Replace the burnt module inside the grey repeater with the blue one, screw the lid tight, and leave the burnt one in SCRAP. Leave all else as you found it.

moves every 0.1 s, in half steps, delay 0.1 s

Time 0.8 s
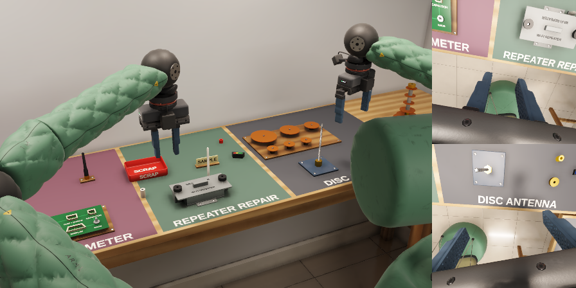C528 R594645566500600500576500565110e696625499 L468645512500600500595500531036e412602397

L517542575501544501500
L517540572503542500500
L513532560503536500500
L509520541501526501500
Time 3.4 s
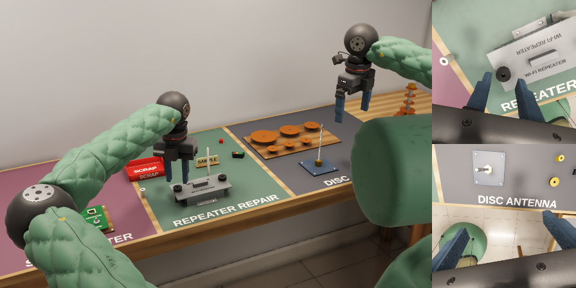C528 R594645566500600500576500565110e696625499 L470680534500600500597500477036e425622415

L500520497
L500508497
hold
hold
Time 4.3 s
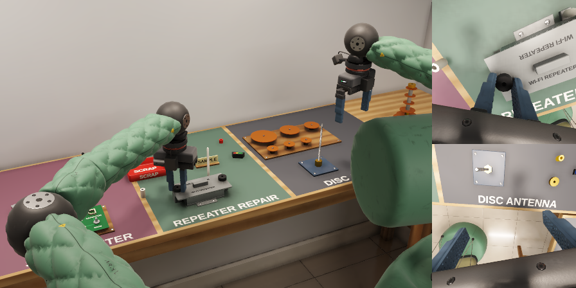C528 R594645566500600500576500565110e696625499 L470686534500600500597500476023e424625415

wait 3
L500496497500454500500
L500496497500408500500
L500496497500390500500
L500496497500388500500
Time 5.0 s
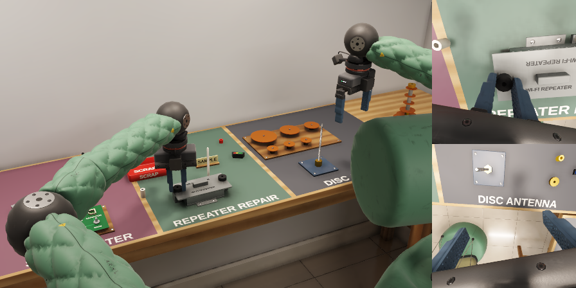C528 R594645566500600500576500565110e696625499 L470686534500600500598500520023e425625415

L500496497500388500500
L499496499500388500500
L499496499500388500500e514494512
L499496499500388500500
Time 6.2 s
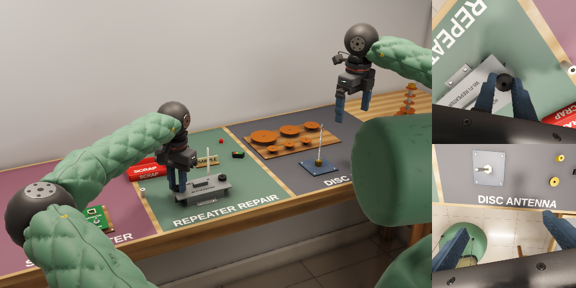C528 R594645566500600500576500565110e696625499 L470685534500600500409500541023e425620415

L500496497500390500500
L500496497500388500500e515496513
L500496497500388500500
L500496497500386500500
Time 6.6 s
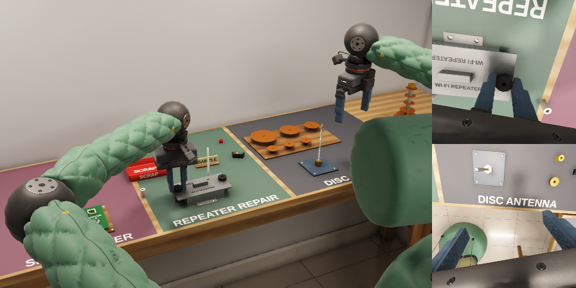C528 R594645566500600500576500565110e696625499 L470685534500600500408500460023e425618416

L500496497500388500500
L500496497500390500500
L500496497500388500500
L500496497500388500500e517494514
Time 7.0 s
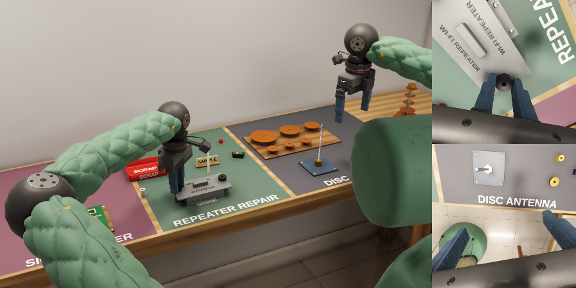C528 R594645566500600500576500565110e696625499 L470685534500600500468500405023e426616416

L500496497500388500500
L500496497500388500500
L500496497500388500500
L500496497500396500500
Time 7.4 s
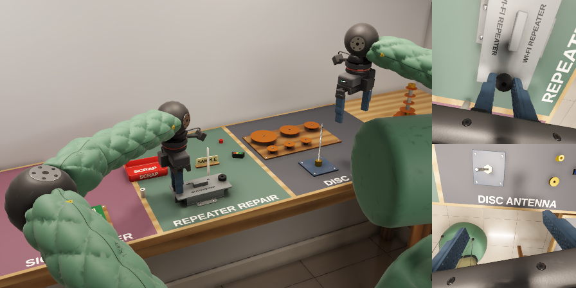C528 R594645566500600500576500565110e696625499 L470685534500600500550500413023e427612416

L500496497500436500500
hold
hold
hold
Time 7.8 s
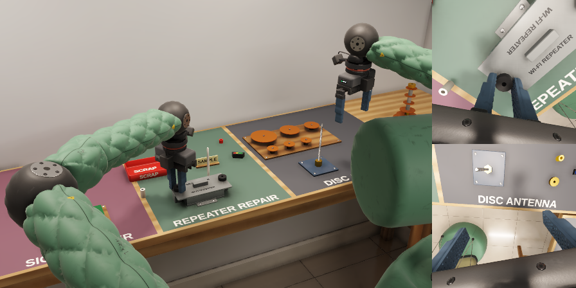C528 R594645566500600500576500565110e696625499 L470685534500600500579500439023e427611416

L500496497500500500510
hold
hold
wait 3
L500498497500524500500
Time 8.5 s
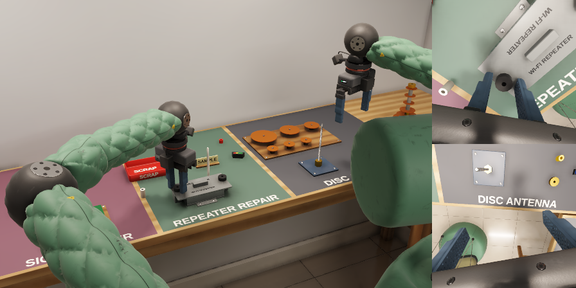C528 R594645566500600500576500565110e696625499 L470685534500600500579500439033e427610416

L500498497500568500500
L500496497500600500500
L500496497501608499500
L499498499501608499500
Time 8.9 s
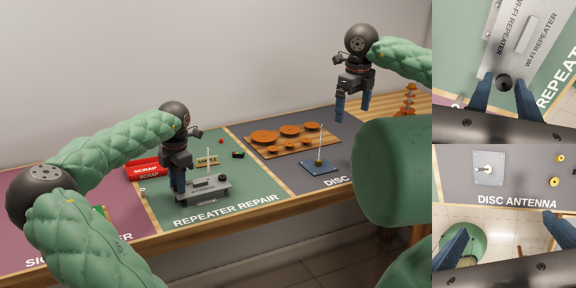C528 R594645566500600500576500565110e696625499 L470685534500600500545500411033e427613416

L499498499500610500500
L500496497501608501500e510514510
L501496496501612501500
L500496497500610500500
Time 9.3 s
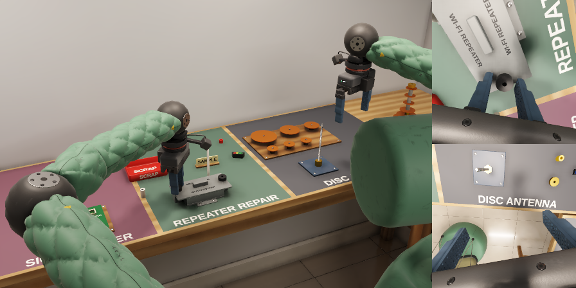C528 R594645566500600500576500565110e696625499 L470685535500600500465500406033e426615416

L500498497500610500500
L499498499501610499500
L499496496500610500500
L499496496500612500500
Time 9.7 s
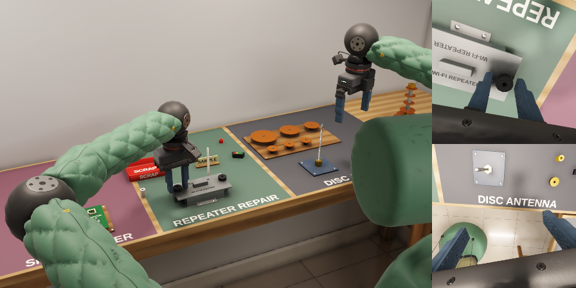C528 R594645566500600500576500565110e696625499 L470685535500600500408500462033e426618416

L500496497500610500500
L500498497501608499500
L500498497501610499500
L499496499500612500500
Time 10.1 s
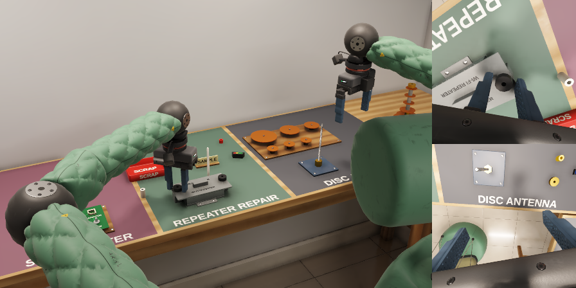C528 R594645566500600500576500565110e696625499 L470685534500600500409500542033e425621415

L500496497501608501500
L500496497500610500500
L500496497500612500500
L501496499501610499500
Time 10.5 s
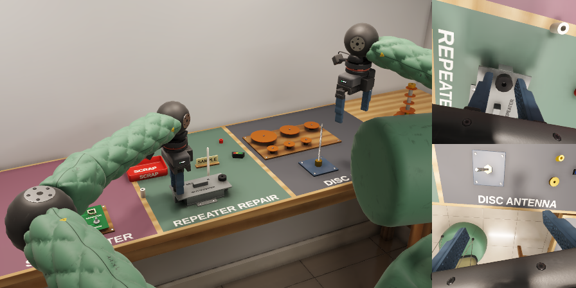C528 R594645566500600500576500565110e696625499 L470685534500600500471500596033e425623415

L500498497501610499500e511510512
L500498497500584500500
L500496497500542500500
L500496497500510500500
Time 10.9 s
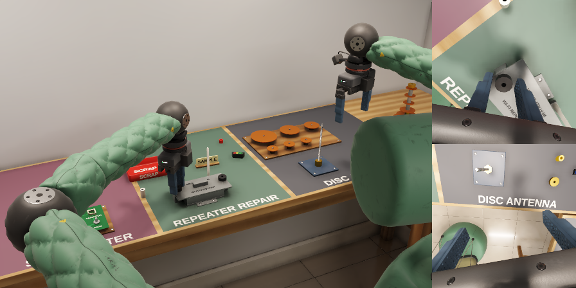C528 R594645566500600500576500565110e696625499 L470685535500600500544500590033e425623415

hold
L500498497500500500466
L500498497
hold
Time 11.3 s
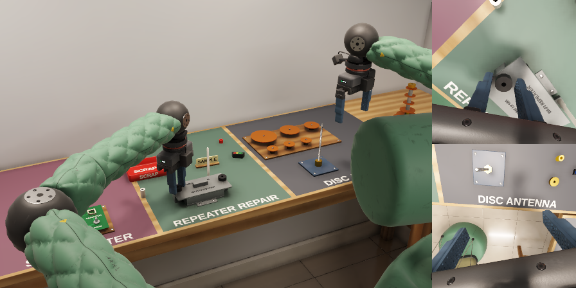C528 R594645566500600500576500565110e696625499 L470685534500600500548500588033e425623416

hold
hold
hold
L500496497501474501500
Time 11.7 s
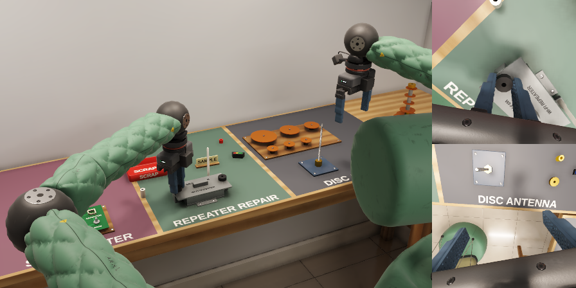C528 R594645566500600500576500565110e696625499 L470685534500600500548500588024e425623416

L500496497501430501500
L500496497500402500500
L500496497500390500500
L500496497500388500500
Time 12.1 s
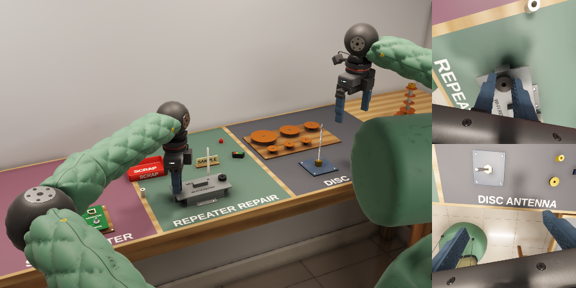C528 R594645566500600500576500565110e696625499 L470685534500600500496500600024e425623415

L500496497500390500500
L500496497500390500500
L500496497500388500500
L501496499500390500500
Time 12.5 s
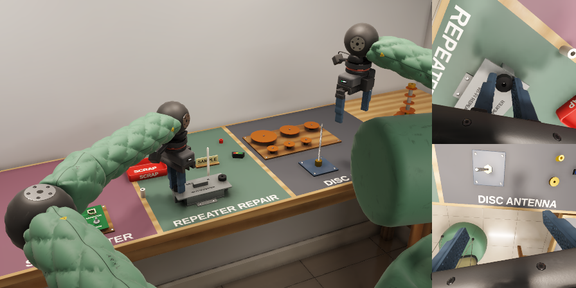C528 R594645566500600500576500565110e696625499 L470685534500600500423500564024e425621415

L500496500500390500500e517496514
L500496500500390500500
L499496499500390500500
L499496499500388500500
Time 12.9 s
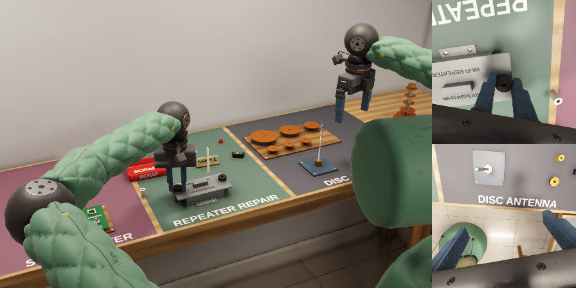C528 R594645566500600500576500565110e696625499 L470685534500600500401500485024e425619415

L499496499500390500500
L499496499500390500500
L499496499500388500500
L499496499500388500500e517492514
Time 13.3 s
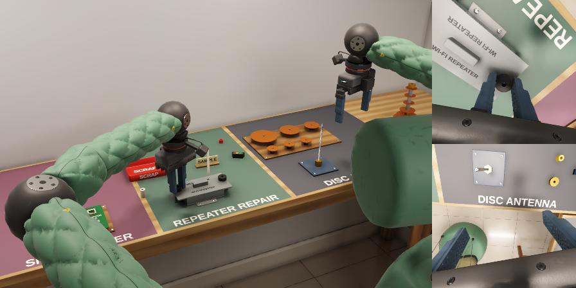C528 R594645566500600500576500565110e696625499 L470685534500600500444500417024e426617416

L499496499500388500500
L499496499500388500500
L499496499500390500500
L499496499500388500500
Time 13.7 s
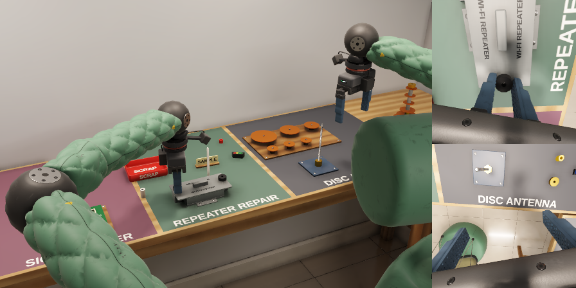C528 R594645566500600500576500565110e696625499 L470685534500600500523500403024e427614416

L499496499500388500500
L499496499500416500500
L500496497500458500500
hold
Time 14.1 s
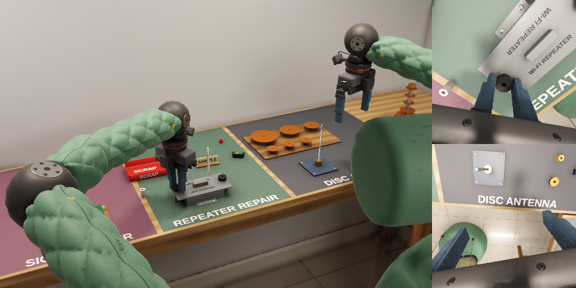C528 R594645566500600500576500565110e696625499 L470685534500600500580500441024e427611416

hold
hold
L500496497500500500510
L500496497500500500509
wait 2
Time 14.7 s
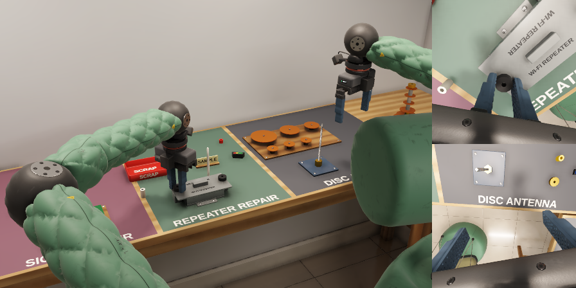C528 R594645566500600500576500565110e696625499 L470685534500600500581500442025e427610416

hold
hold
L500496497500526500500
L500496497500570500500
L500498497500600500500
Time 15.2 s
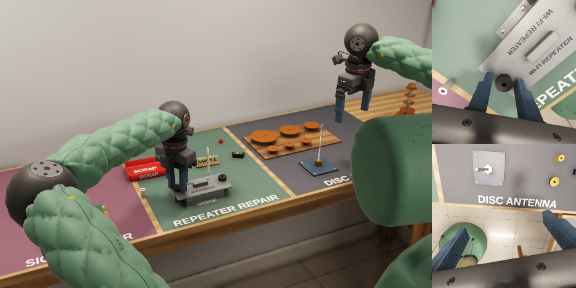C528 R594645566500600500576500565110e696625499 L470685535500600500577500436033e427611416

L499498496500608500500
L499498499501612499500
L499496499501612499500
L499496496501610501500
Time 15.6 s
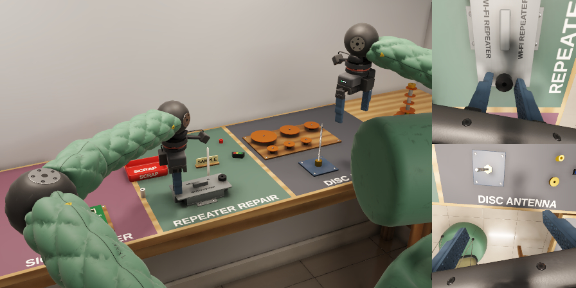C528 R594645566500600500576500565110e696625499 L470685535501600500508500400033e426614416

L500496497501612501500
L500498497500610500500
L500498497500610500500
L500496497500610500500e513514513
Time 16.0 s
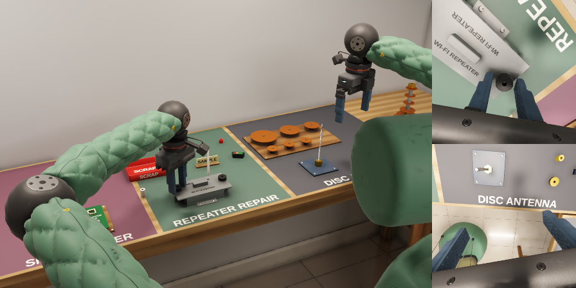C528 R594645566500600500576500565110e696625499 L470685534500600500432500427033e426617416

L500496497501612499500
L500496497501614499500
L499496496500610500500
L500498497500612500500
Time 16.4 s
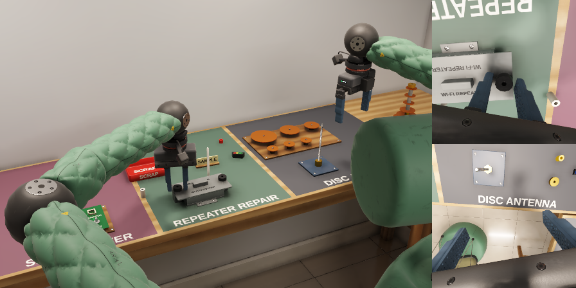C528 R594645566500600500576500565110e696625499 L470685535500600500400500501033e425619415

L500498497500610500500
L500496497501612501500
L500496497501614499500
L500496497500612500500
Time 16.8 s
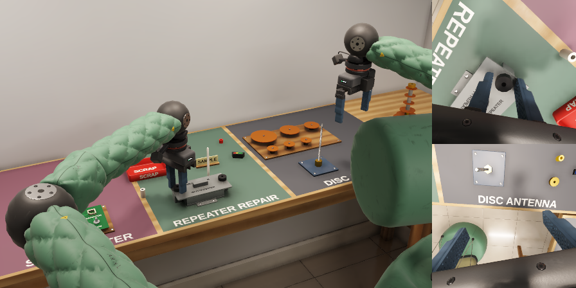C528 R594645566500600500576500565110e696625499 L470685534500600500433500574033e425621415

L499496499500610500500
L500496497500610500500
L500498497500612500500
L500498497500586500500
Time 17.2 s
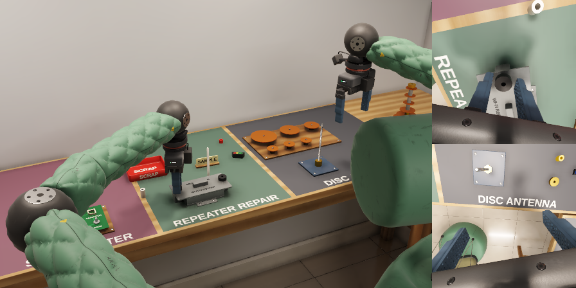C528 R594645566500600500576500565110e696625499 L470685534500600500511500599033e425623416

L500498497500540500500
L500496497501510499500
hold
L500496497500500500467
